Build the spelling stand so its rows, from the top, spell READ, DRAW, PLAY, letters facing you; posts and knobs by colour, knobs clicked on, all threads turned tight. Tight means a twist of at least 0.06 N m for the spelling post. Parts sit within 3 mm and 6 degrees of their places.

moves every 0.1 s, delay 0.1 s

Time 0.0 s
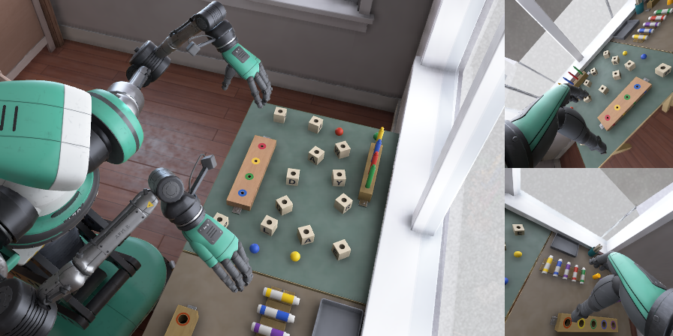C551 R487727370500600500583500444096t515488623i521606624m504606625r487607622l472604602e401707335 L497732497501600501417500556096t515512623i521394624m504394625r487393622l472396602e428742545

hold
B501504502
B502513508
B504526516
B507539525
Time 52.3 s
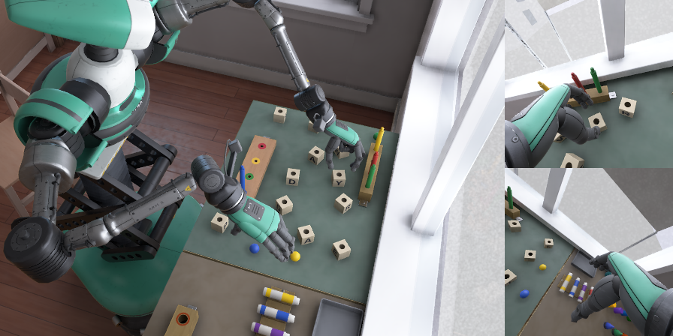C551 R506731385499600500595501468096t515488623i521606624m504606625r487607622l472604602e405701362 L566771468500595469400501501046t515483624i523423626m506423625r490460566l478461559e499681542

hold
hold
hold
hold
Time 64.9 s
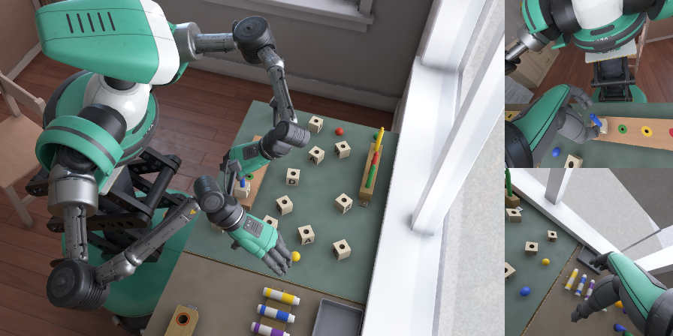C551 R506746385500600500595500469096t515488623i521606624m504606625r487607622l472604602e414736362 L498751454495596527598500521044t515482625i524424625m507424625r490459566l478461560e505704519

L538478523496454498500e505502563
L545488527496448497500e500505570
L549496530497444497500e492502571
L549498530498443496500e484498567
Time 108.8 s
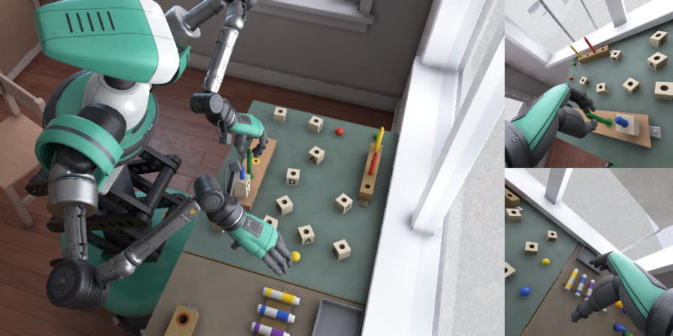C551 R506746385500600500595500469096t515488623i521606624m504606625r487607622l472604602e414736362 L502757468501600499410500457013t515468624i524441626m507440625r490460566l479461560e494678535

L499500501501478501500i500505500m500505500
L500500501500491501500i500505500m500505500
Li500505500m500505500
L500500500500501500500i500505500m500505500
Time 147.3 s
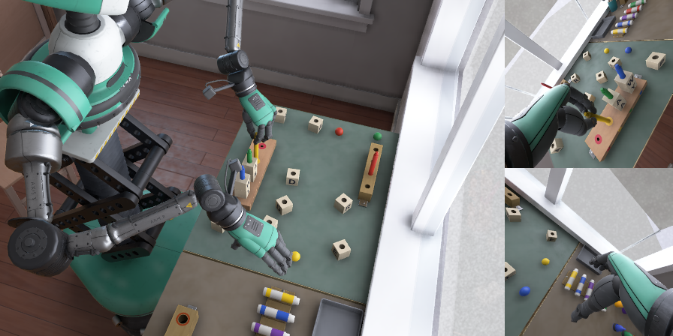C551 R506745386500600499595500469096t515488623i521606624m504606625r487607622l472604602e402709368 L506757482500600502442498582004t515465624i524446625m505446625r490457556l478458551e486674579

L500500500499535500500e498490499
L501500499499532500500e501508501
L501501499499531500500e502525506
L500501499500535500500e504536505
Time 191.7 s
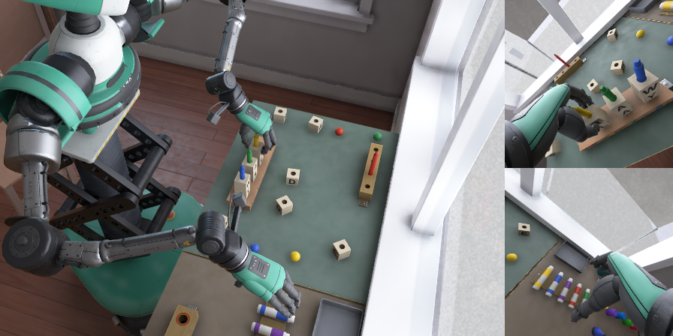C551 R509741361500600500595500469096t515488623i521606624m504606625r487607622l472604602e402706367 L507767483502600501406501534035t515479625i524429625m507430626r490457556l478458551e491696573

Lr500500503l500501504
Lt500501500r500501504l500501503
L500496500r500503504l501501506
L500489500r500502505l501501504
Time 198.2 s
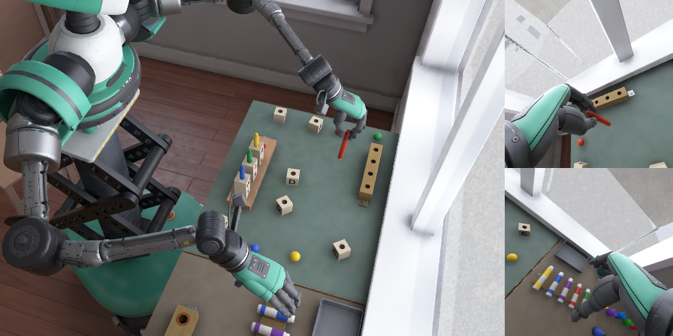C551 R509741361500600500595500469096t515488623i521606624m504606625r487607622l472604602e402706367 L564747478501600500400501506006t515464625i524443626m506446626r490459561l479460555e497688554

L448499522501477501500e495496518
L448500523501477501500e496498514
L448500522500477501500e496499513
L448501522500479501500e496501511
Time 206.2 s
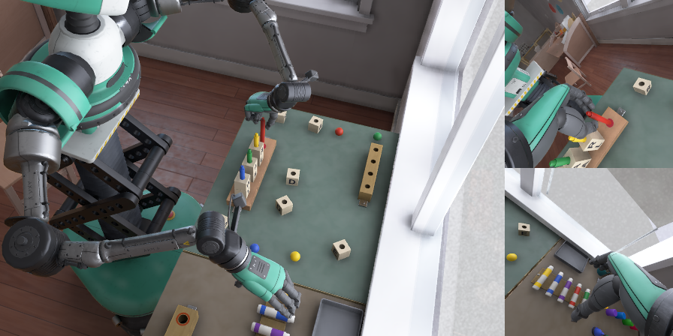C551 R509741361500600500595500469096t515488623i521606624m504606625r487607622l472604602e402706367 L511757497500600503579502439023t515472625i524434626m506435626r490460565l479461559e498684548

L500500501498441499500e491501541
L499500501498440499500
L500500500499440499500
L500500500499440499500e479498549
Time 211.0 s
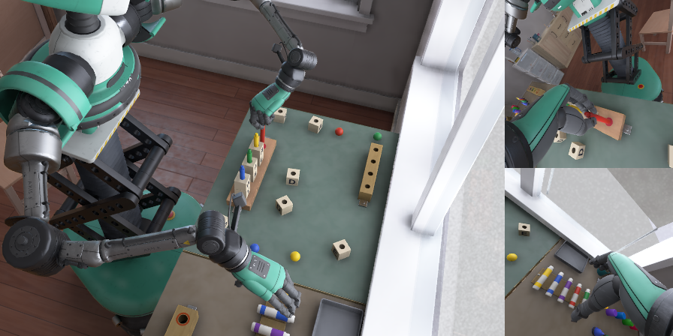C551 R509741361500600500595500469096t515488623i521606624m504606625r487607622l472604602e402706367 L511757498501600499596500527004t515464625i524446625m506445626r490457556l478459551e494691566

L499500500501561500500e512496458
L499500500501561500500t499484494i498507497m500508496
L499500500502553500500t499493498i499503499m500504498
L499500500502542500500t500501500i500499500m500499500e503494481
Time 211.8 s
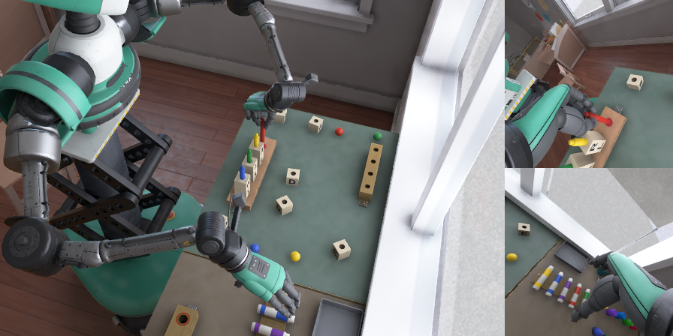C551 R509741361500600500595500469096t515488623i521606624m504606625r487607622l472604602e402706367 L511758498500600500565500424008t515466625i524445625m506444626r490457556l478459551e498688550

L500499500500500500500t500508499i500490500m500491500r500502504l500500503
Lt500507499i500492500m500493500r500501503l500501503
Lt500503500r500502507l501502506
Lt500499500r500501504l500501504
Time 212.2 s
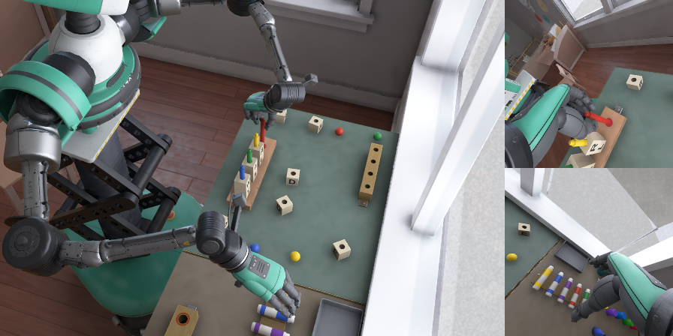C551 R509741361500600500595500469096t515488623i521606624m504606625r487607622l472604602e402706367 L511757497500600500564500423024t515474624i524436625m506435626r490458559l478459554e498688549

Lr500500504l500500503
L500500501500497500500r500500502l500500502
L500500500500486500500r500500502
L499500500500472500500
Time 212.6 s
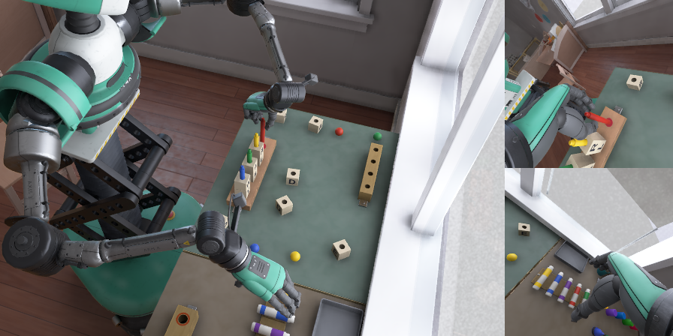C551 R509741361500600500595500469096t515488623i521606624m504606625r487607622l472604602e402706367 L511757498500600500567500425023t515472624i524435625m506434626r490459564l478460558e498688550

L500500500500457500500r500501501l501500501e497505517
L500500501500447500500r500501501
L500500500500442500500r500501501e492503534
L500500500499440500500
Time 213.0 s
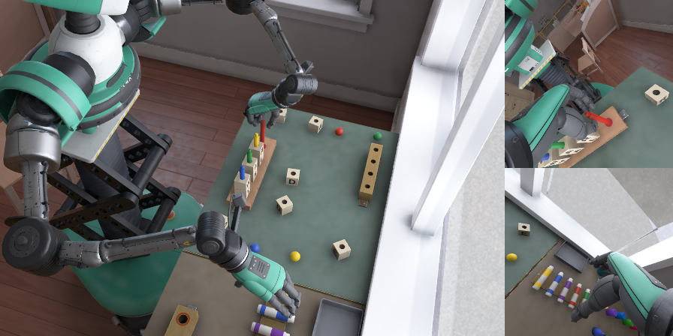C551 R509741361500600500595500469096t515488623i521606624m504606625r487607622l472604602e402706367 L511758497501600501595500468023t515472624i524435625m506434626r490460565l479460559e497690555

L500499500499440500500e484501546
L500499500499440500500
L500499500500440499500e476497547
L500500500500440499500
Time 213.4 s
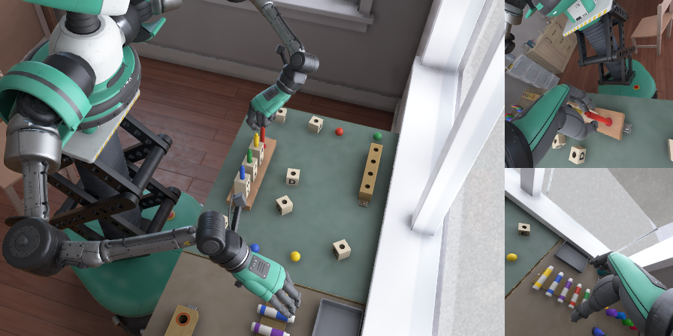C551 R509741361500600500595500469096t515488623i521606624m504606625r487607622l472604602e402706367 L511758497500600501582499557023t515472624i524435625m506434626r490460566l479460559e489691577

L500499500499440499500
L499499500499441499500e470492538
L500499500499447499500
L499499499499454499500
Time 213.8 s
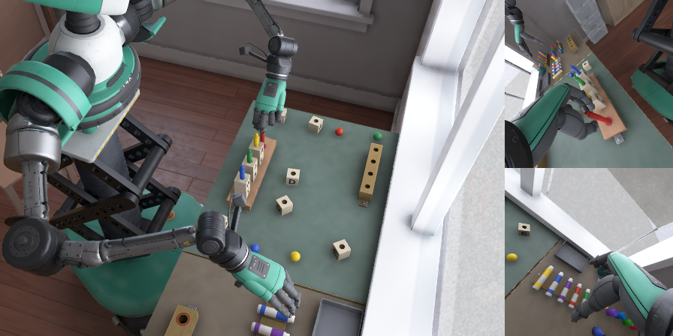C551 R509741361500600500595500469096t515488623i521606624m504606625r487607622l472604602e402706367 L511758497500600502514498599023t515472624i524435625m506434626r490460566l479460559e478688592

L499500499499459500500
L499499499499460500500
L499499500499460500500e494507505
L500499500500458499500e499515500
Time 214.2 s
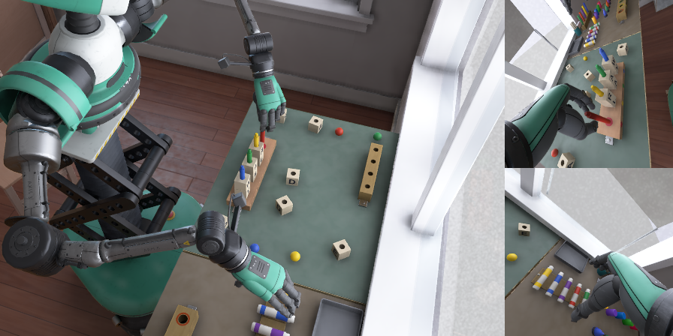C551 R509741361500600500595500469096t515488623i521606624m504606625r487607622l472604602e402706367 L511758497500600501464499593023t515472624i524435625m506434626r490460566l479460559e475688595

L500500500500453500500
L501499499500448499500
L502499499500443499500
L502499500500441499500t500498500i500503500m500503500
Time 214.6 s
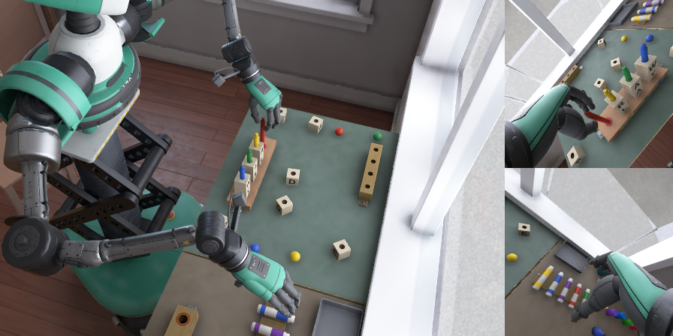C551 R508741361500600500595500469096t515488623i521606624m504606625r487607622l472604602e402706367 L511757497500600500411500545023t515472624i524435625m506434626r490460566l479460559e480694590

L501500501501440500500t500495500i500505500m500506500
L500500501501441500500i500505500
L499500500501450500500t500496500i500505500m500506500
L499500500502462500500t500501500i500505500m500506500e516506464
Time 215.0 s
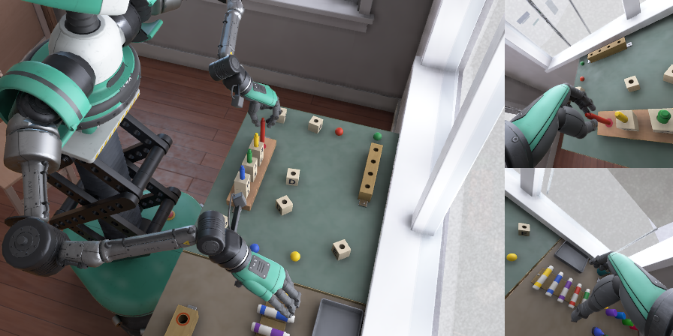C551 R509741361500600500595500469096t515488623i521606624m504606625r487607622l472604602e402706367 L512757497501600499406500466014t515469624i524440625m506440626r490460566l479460559e491700572

L499500501502478500500i500505500m500506500
Li499506500m500506500
Li499506500m500505499
L500500500500502501500t501496499i499501499m500502498e501495500
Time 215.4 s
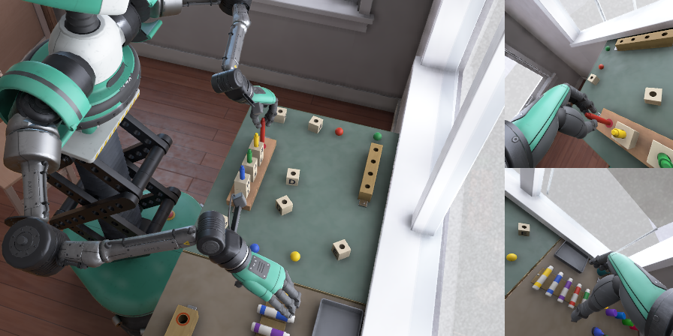C551 R509741361500600500595500469096t515488623i521606624m504606625r487607622l472604602e402706367 L512757498501600500418501442009t515470624i524446626m506446626r490460566l479460559e493700567

L500500500500513501500t501491498i499502498m500504497r500499498l500500498e498490508
L499500499500526500500t501488497i499503498m500505497r500500497
L499500499500542500500t501488497i499505498r500500497l500500497
L500500500500553500500i499506498m499506497r500500497
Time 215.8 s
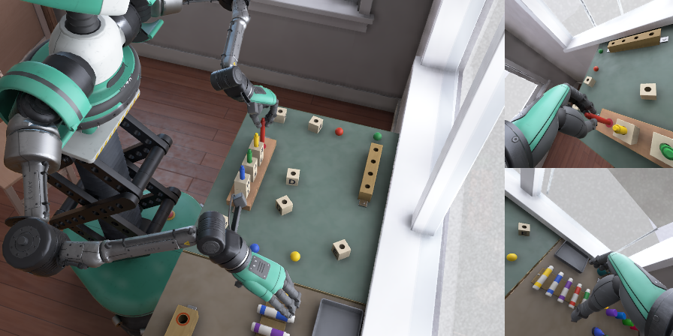C551 R509741361500600500595500469096t515488623i521606624m504606625r487607622l472604602e402706367 L512757497501600500407501463006t515467624i523446625m506446625r490460563l479460557e490697574

L500500500500559500500t500489497m499507497r500500497l501499498
L499500500500559500500t500487496i499507497m499508496r500500497l501499498
L499500500499557500500t500485495i498507497r500500497l500499498
L499500500499554501500t500485495m500508496l500500498
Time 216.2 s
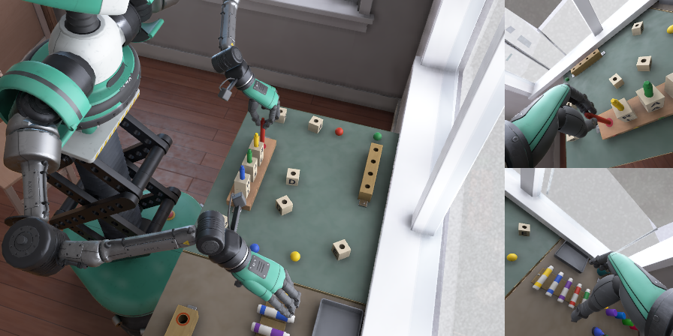C551 R509741361500600500595500469096t515488623i521606624m504606625r487607622l472604602e402706367 L512757497501600501409500541004t516466624i524447625m506447625r490460560l479459555e478693592

L500500500499550501500i498507497r500499497l500500498e485491515
L500500500499546501500l500499498
L500500500499543500500
L500500500500542500500
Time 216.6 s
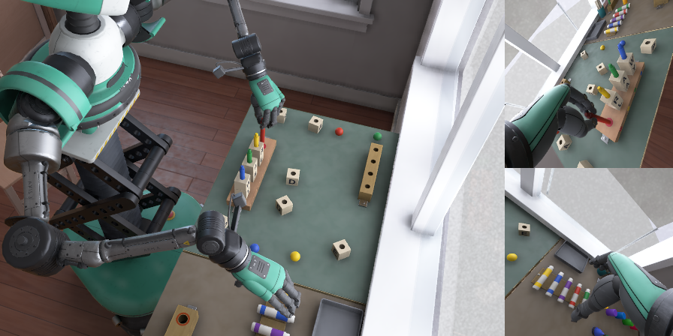C551 R509741361500600500595500469096t515488623i521606624m504606625r487607622l472604602e402707367 L511758497500600501456499590004t516466624i524447625m506447625r490459557l478459552e474691596

L500500500500543500500t499485495r499499499l500500499
L500500500500545501500
L499500501500550501500
L499500501500556501500e527504468
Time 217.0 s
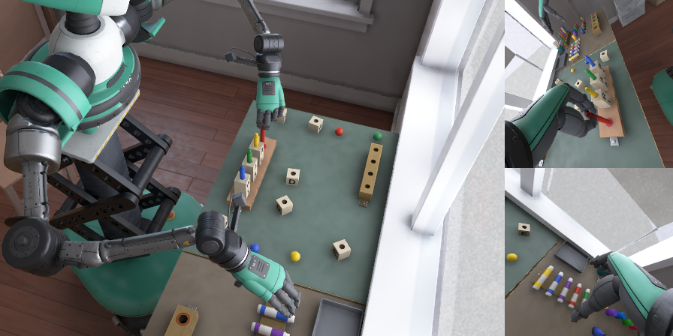C551 R508741361500600500595500469096t515488623i521606624m504606625r487607622l472604602e402707367 L511758497501600501506499600004t516466624i524447625m506447625r490458556l478458551e478692592

L499500501500560500500
L500500501500561500500
L500500501500561500500e527503453
L500500501501560500500
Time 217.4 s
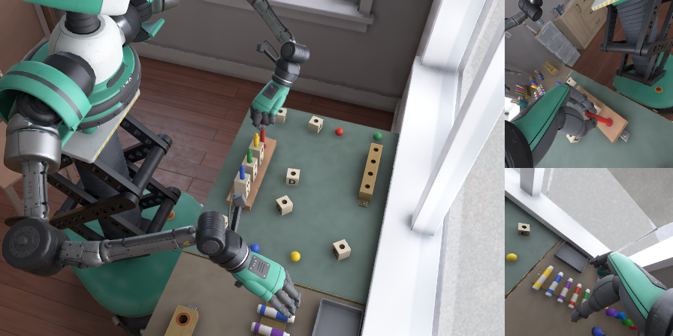C551 R509741361500600500595500469096t515488623i521606624m504606625r487607622l472604602e402706367 L511758497501600500582500557004t516466624i524447625m506447625r490458556l478458551e491694574

L500500501501560500500e520493452
L500500501501560500500t498485495r500499500
L501499501501561500500e511492459
L501500501501558499500t498490497i499505498m499506497
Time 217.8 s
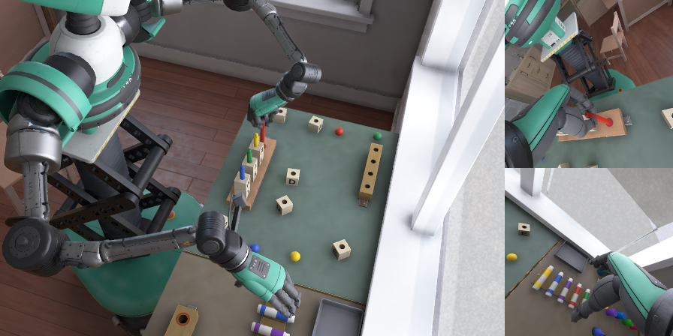C551 R509741361500600500595500469096t515488623i521606624m504606625r487607622l472604602e402707367 L511758497500600499597500477004t516466624i524447625m506447625r490458556l478458551e497692556

L501500501501549499500t500497499i500501499m500502499e504490477
L500500500501536499500t500501500i500499500m500499500r500501500e503485483
L500499500501520499500t500501500i500498500m500498500
Lt500502500i500498500m500498500
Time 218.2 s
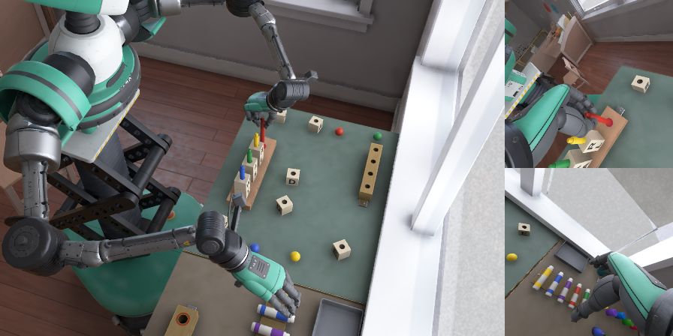C551 R509741361500600500595500469096t515488623i521606624m504606625r487607622l472604602e402707367 L511758498500600500566500425007t516467624i524445625m506446625r490458556l478458551e498688549

Lt500502500i500498500m500497500
Lt500506500i500492500m500491500r500500502l500501501
Lt499505500i500491500m500488499r500500504l500501504
L500500500t499503500m500492500r500499505l500501503
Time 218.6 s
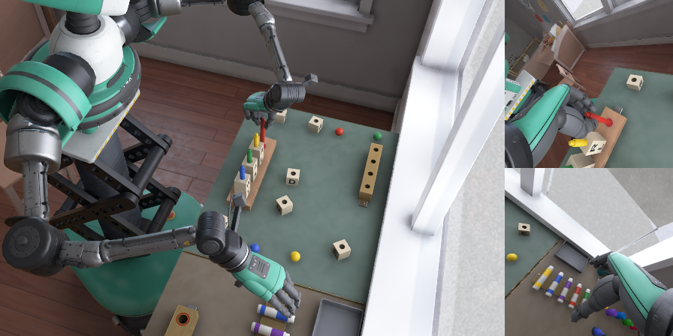C551 R509741361500600500595500469096t515488623i521606624m504606625r487607622l472604602e402706367 L511758498500600500564500423017t516471624i524440625m506439625r490459557l478459552e498687549

Lt499500500m500497500r500501506l501501505
L500500500500497500500r500500504
L500500500500486500500t500499500m500501500l500500503
L500500500500471500500r500500502l500500502e499502508
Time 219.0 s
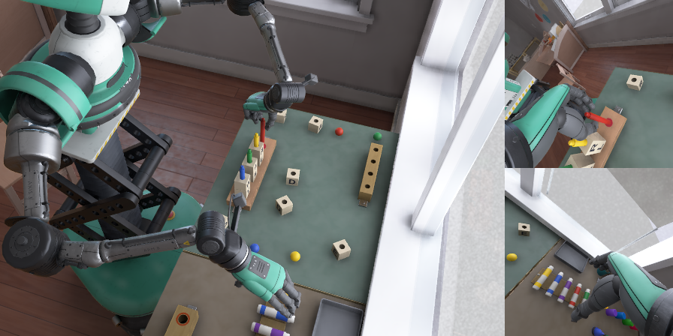C551 R509741361500600500595500469096t515488623i521606624m504606625r487607622l472604602e402706367 L511758497500600500567500425024t515473624i524435625m506434625r490459564l478460557e498688550

L500500500500456500500
L500499501500447500500
L499500501499443500500r500501501l501500501e492505535
L500500500499442500500
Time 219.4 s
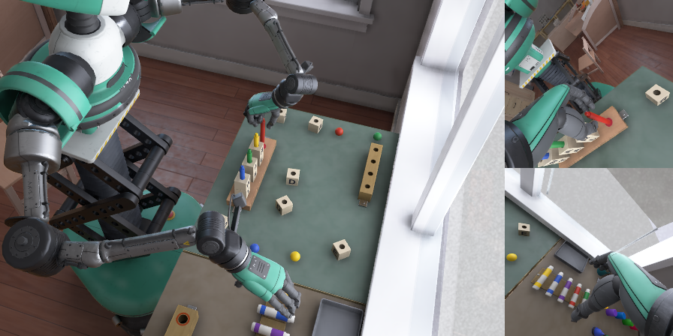C551 R509741361500600500595500469096t515488623i521606624m504606625r487607622l472604602e402706367 L511758497501600501595500469023t515472624i524435625m506435625r490459565l478460558e497690555

L500499500500441500500e485499543
L500499500500441500500
L500499500499441499500
L500500500499442499500e473497546
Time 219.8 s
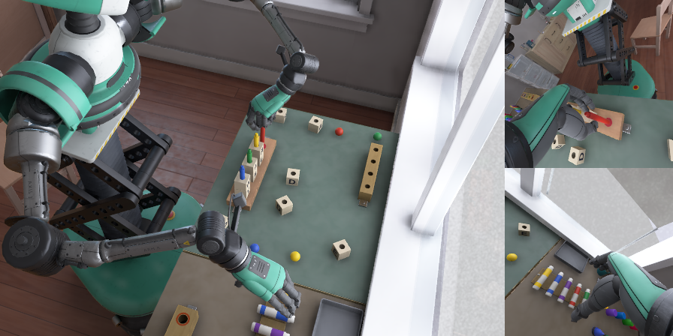C551 R509741361500600500595500469096t515488623i521606624m504606625r487607622l472604602e402706367 L511758497500600501583499556023t515472624i524435625m506435625r490460566l479460559e489690577

L500499500499442499500
L500499500499444499500
L499499500499449499500
L499499500499455500500e481493520
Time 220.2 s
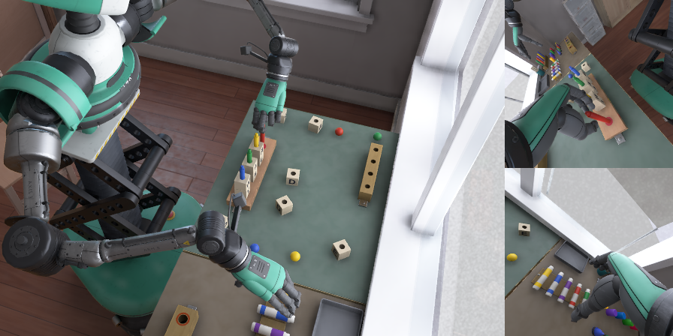C551 R509741361500600500595500469096t515488623i521606624m504606625r487607622l472604602e402706367 L512758497500600501518499598023t515472624i524435625m506435625r490460566l479460559e479688591

L500499499499458500500
L500499499499459500500
L499500499500460500500e493508507
L499500500500458500500
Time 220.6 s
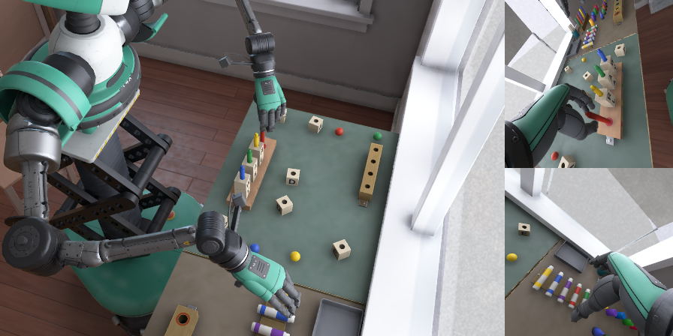C551 R509741361500600500595500469096t515488623i521606624m504606625r487607622l472604602e402706367 L511758497500600500461500592023t515472624i524435625m506435625r490460566l479460559e475688595

L500500501500455499500
L501499500500453499500
L502499499500448499500
L502500500500444499500e532505464
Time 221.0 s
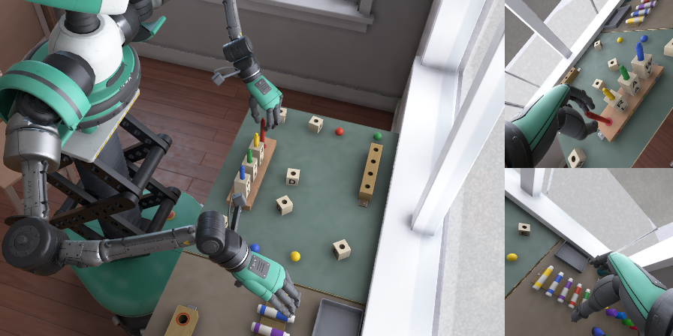C551 R508741361500600500595500469096t515488623i521606624m504606625r487607622l472604602e402706367 L511758497500600500414500552023t515472624i524435625m506435625r490460566l479460559e479691591

L501500500501442499500
L501499501501441500500t500498500i499501500m500503500
L500499500501441500500t500496500i499504500m500505500e529510447
L499500501501442500500t500496500m500505500e523505449
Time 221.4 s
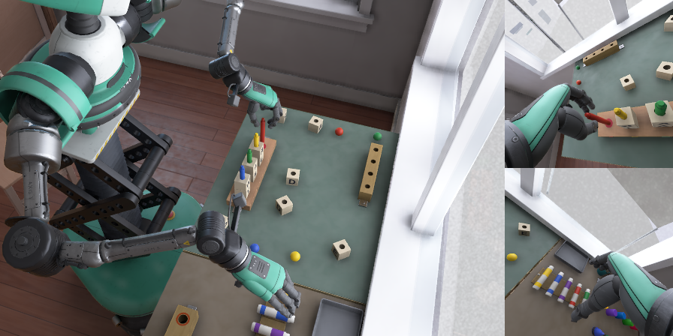C551 R509741361500600500595500469096t515488623i521606624m504606625r487607622l472604602e402707367 L512758497501600499401500484022t515472624i524435625m506435625r490460566l479460559e489693578

L498500501502451501500t500496500i500504500m500505500e517496456
L499499501502463501500t500496500i500504500m500505500
L500499500501479501500t500502500m500505500
Lt500502500i500504500m500505500
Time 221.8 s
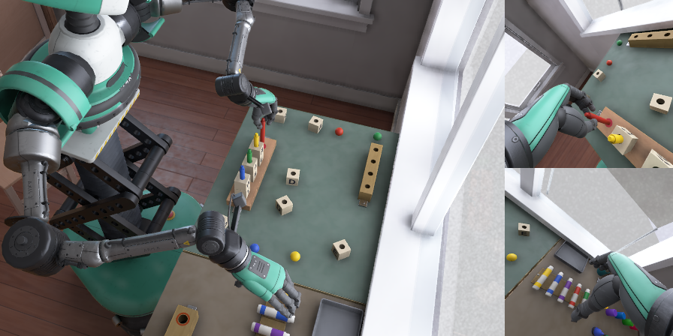C551 R509741361500600500595500469096t515488623i521606624m504606625r487607622l472604602e402706367 L512758498501600500436500423012t515468625i523441625m506443625r490460566l479460559e496695560

Li500504500m500505500
L499500501501502500500i500504500m500500499e501496500
L499500500501512500500i500504500m500499499e499493506
L500500499500526500500i500504500
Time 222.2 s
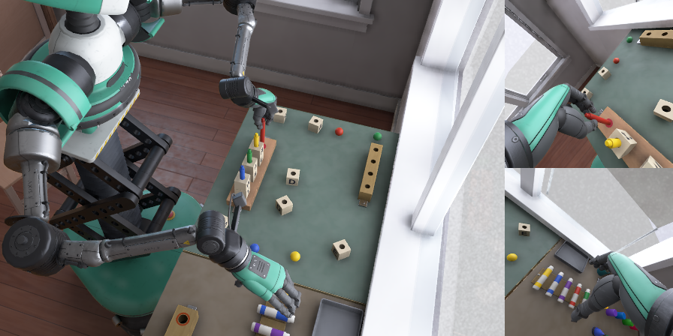C551 R509741361500600500595500469096t515488623i521606624m504606625r487607622l472604602e402707367 L512758498501600500437501422010t515470624i524445625m506445625r490460566l479460559e496693560

L501499500500542500500t500498500i500501500m500501500
L500500501500553500500t501490498i499502499m500504499r500500499l500500499e484487542
L499500500500559500500t502483495i498505497m499508497r500500497l500500497
L499500500500560500500t502480493i498508496m499509496
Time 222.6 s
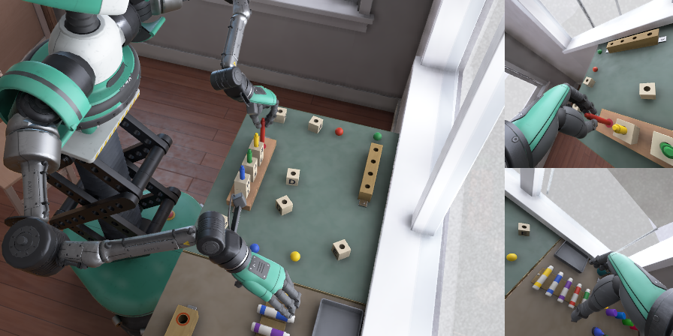C551 R509741361500600500595500469096t515488623i521606624m504606625r487607622l472604602e402707367 L512758497500600500404500472007t516467624i523447625m506446625r490460565l479460559e490689575

L500499500499560500500t500482493i498509496r500500497e464494553
L500499500499559500500t500482494i498510496m500508496r500500497l501499498
L500499500499554500500t499482494m500508496l501499498
L500500501499549500500r500500497l500499498
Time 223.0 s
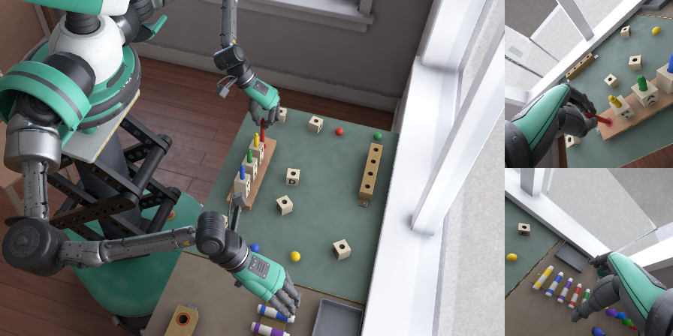C551 R508741361500600500595500469096t515488623i521606624m504606625r487607622l472604602e402706367 L511758497500600501414500552004t517466624i523447625m506447625r490460561l479460555e478688592

L500500501499545501500l500500498
L500500501500542501500t498483494r500499497l500500498
L500500500500540500500e503494497
L501500501499540500500r500499498l500499498
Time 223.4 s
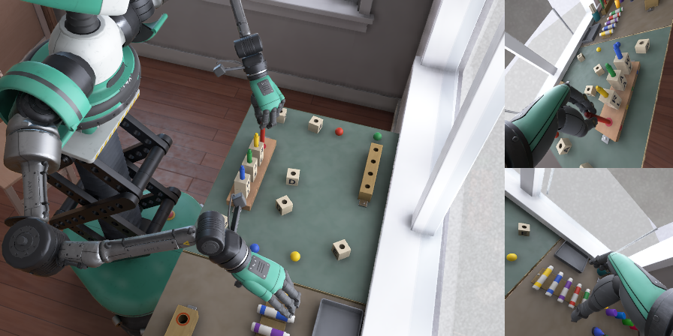C551 R509741361500600500595500469096t515488623i521606624m504606625r487607622l472604602e402706367 L511758497500600501454499589004t517465624i523447625m506446625r490460559l479459553e475687595

L501500501499541501500e512497488
L501500501500542501500
L501500500500546501500t497483494r499499499
L501500500500553501500e525504470
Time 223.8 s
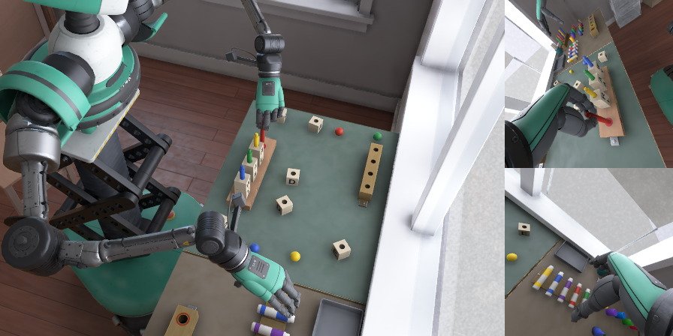C551 R508741361500600500595500469096t515488623i521606624m504606625r487607622l472604602e401706367 L511758497501600501509499600004t517465624i523447625m506446625r490459557l478458551e479686591

L500499500500558501500
L501499500500560501500e529503455
L501500500500561501500
L500499500501561501500e523500450
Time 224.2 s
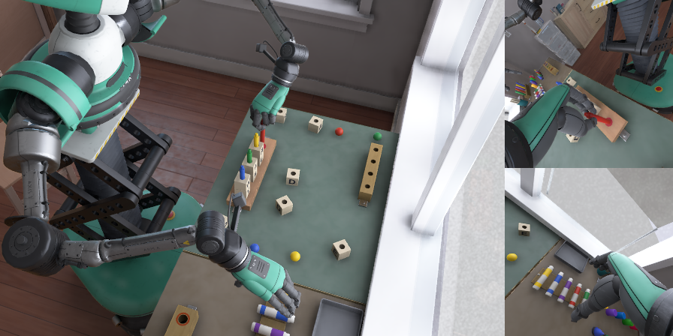C551 R509741361500600500595500469096t515488623i521606624m504606625r487607622l472604602e402706367 L511758497501600500582499557004t516465624i523447625m506446625r490458556l478458551e491688573

L500499500501560501500
L500499501501560500500e514496455
L500499501501555500500t495484494r500499499
L501499501501545500500
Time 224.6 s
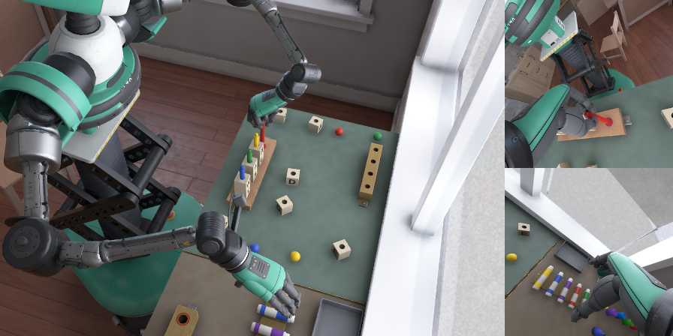C551 R509741361500600500595500469096t515488623i521606624m504606625r487607622l472604602e402706367 L511758497501600499597499478003t519465624i523445625m506448624r490458556l478458551e497687556

L501499501501530500500t491485493i498512495
L501499501501514500500
Lt488486494m500505497
hold
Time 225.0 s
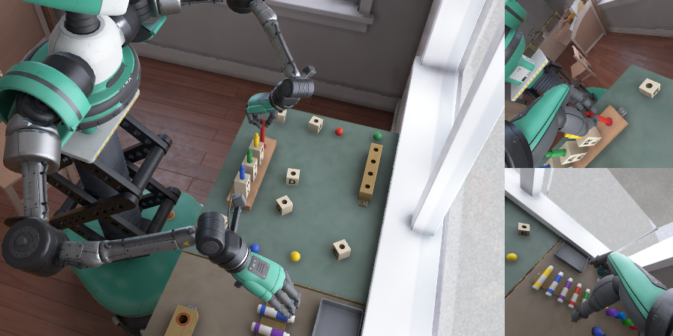C551 R509741361500600500595500469096t515488623i521606624m504606625r487607622l472604602e402706367 L511758497500600500583500445000t521463623i525446625m505450624r490457556l478458551e498687551

hold
L500499502500507500500e500494498
L500499502500515500500
L500499502500523500500
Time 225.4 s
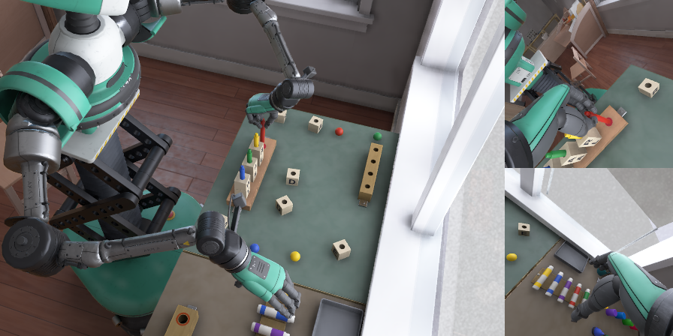C551 R509741361500600500595500469096t515488623i521606624m504606625r487607622l472604602e402706367 L511758497500600500580500440001t518464623i525446625m505450624r490457556l478458551e498686550

L500499502500528500500
L501498502500527499500t496484494i496513495m500504498
L502498501500521499500t503486496i496514495m500503499
L502499501501511500500t506487497
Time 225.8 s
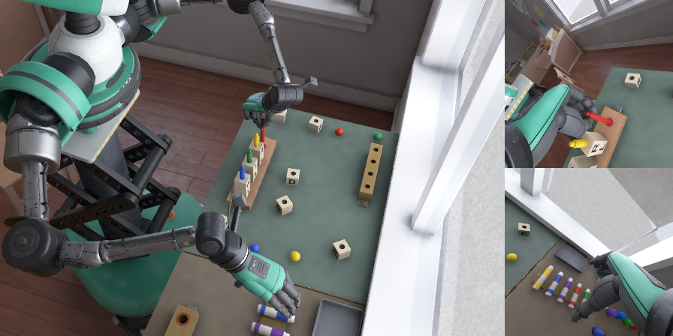C551 R508741361500600500595500469096t515488623i521606624m504606625r487607622l472604602e402706367 L511758497500600500557500418000t506461622i525446625m506452623r490457556l478458551e498685548

L502499501500504500500m500506497
Lt509482494e500496500
hold
Lt509481493i495513495m499507497
